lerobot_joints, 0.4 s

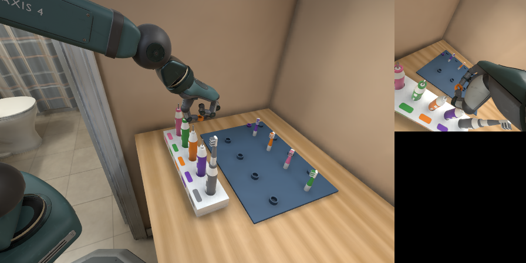R joints 36 -5 119 28 7, 447 -258 184, 6 5 -100, 75 -66 1, 5, tips 18 32 107, 18 60 108, 6 44 65. Torso joints 516. Base. Camera 53 -459 485, 70 38 -61, 49 -87 2
{"j1.pos": 36.1, "j2.pos": -4.7, "j3.pos": 118.9, "j4.pos": 28.1, "j5.pos": 6.9, "grip.pos": 5, "thumb_x.pos": 17.9, "thumb_y.pos": 32.0, "thumb_z.pos": 106.5, "index_x.pos": 18.3, "index_y.pos": 60.4, "index_z.pos": 107.9, "middle_x.pos": 6.5, "middle_y.pos": 43.8, "middle_z.pos": 64.6, "t1.pos": 516.4, "forward.pos": 0.0, "left.pos": 0.0, "turn_left.pos": 0.0}

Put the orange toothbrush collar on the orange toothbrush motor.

{"j1.pos": 34.9, "j2.pos": -6.7, "j3.pos": 122.7, "j4.pos": 26.9, "j5.pos": 7.3, "grip.pos": 0, "thumb_x.pos": 17.7, "thumb_y.pos": 34.7, "thumb_z.pos": 105.4, "index_x.pos": 19.1, "index_y.pos": 56.3, "index_z.pos": 106.2, "middle_x.pos": 6.4, "middle_y.pos": 43.8, "middle_z.pos": 64.5, "t1.pos": 516.4, "forward.pos": 0.0, "left.pos": 0.0, "turn_left.pos": 0.0}
